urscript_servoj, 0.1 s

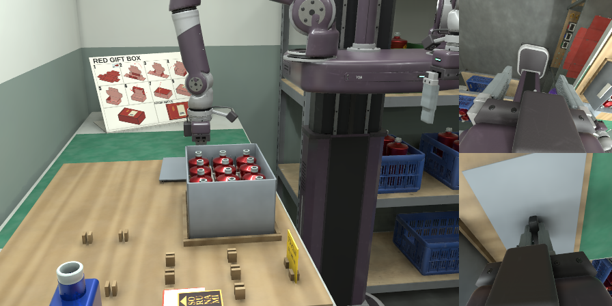R joints 108 61 10 120 0 -11 -16, -29 -459 860, 0 0 -100, -100 4 0, 16. L joints -31 35 -12 130 0 27 31, 350 12 1072, 0 0 -100, 0 -100 0, 94. Torso joints 837. Base. Camera 1105 -514 1277, -94 11 -33, 12 99 0
servoj([1.8892, 1.0591, 0.1812, 2.0886, -0.0020, -0.1856, -0.2789]) # right
rq_move(213) # right
servoj([-0.5420, 0.6117, -0.2054, 2.2712, -0.0009, 0.4628, 0.5431]) # left
rq_move(0) # left
set_torso([0.837])
set_base([0.000, 0.000, 0.0000])

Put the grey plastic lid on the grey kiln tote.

servoj([1.8885, 1.0574, 0.0342, 2.2223, -0.0010, -0.1723, -0.2793]) # right
rq_move(255) # right
servoj([-0.5405, 0.6111, -0.2033, 2.2709, -0.0010, 0.4617, 0.5416]) # left
